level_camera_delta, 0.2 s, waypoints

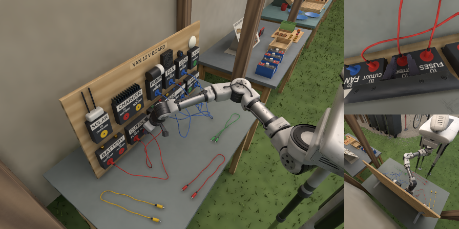R -138 832 769, -39 87 29, -59 0 -80, 29. Base. Camera 946, -1 68 73, 100 1 0

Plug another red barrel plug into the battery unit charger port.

R526469481500500500500 B500500500
